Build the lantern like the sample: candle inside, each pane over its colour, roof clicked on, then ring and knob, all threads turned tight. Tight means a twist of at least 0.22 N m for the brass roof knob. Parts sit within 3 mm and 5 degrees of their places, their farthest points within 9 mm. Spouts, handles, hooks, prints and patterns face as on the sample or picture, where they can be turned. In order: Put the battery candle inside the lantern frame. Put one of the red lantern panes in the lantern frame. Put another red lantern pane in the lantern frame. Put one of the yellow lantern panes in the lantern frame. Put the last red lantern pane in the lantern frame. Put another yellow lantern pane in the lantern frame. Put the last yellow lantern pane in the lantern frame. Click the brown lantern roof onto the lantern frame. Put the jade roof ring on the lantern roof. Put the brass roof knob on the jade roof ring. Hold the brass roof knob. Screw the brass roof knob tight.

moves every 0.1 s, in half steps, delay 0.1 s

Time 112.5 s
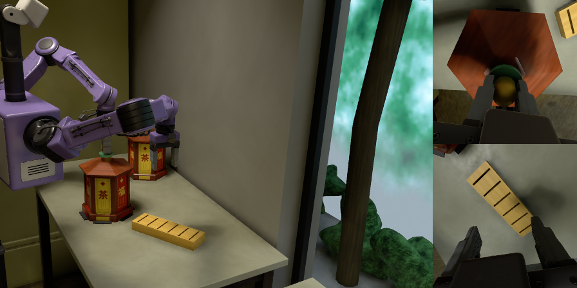C519 R458659638500600501585500552070e446589556 L399659670499600501530501405030e335574716

L499500502498646499500e507570545
L499500502498646499500
L499500502497646500500e509570536
L499500502497646500500
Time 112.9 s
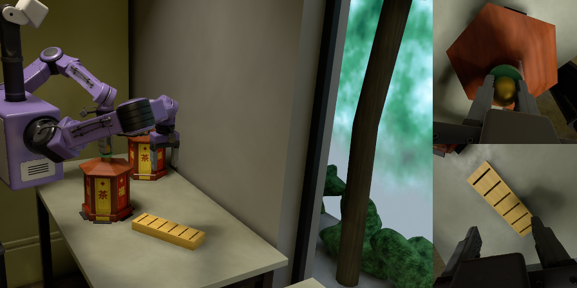C519 R458659638500600501585500552070e446589556 L399659670500600501452501412030e337585723

L499500502499646502500e510568526
L499500502499646502500
L499500502499646502500e512570517
L499500502499646502500
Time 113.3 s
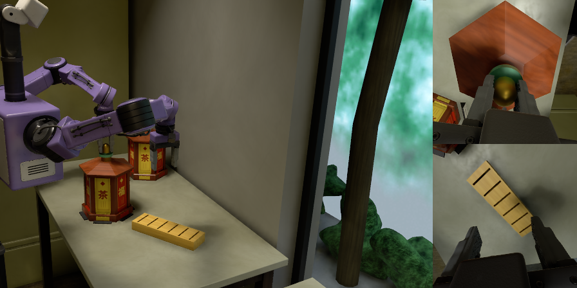C519 R458659638500600501585500552070e446589556 L399659670500600500403500475030e338595727

L499500502500646500500e512568510
L500500503500646500500
L500500503500646500500e512566505
L500500503500646500500
